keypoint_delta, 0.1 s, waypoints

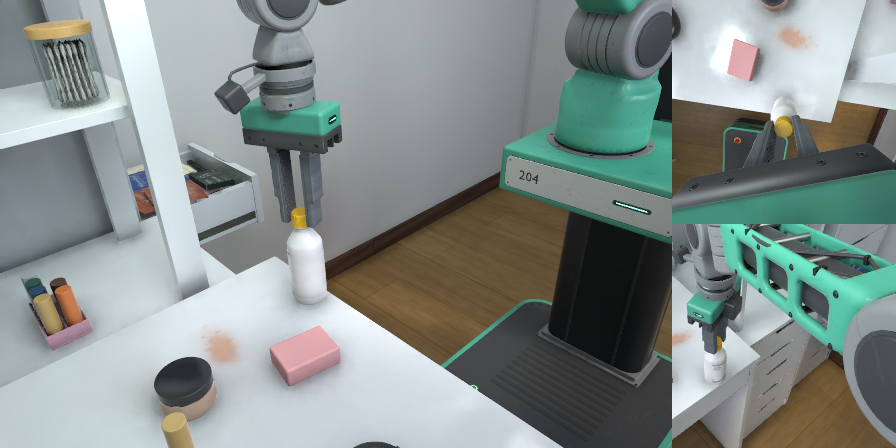R -65 304 580, 0 100 0, -89 0 45, 27. Camera 438, -3 49 87, 100 6 0

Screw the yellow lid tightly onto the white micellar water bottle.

R500500500512500494487500506
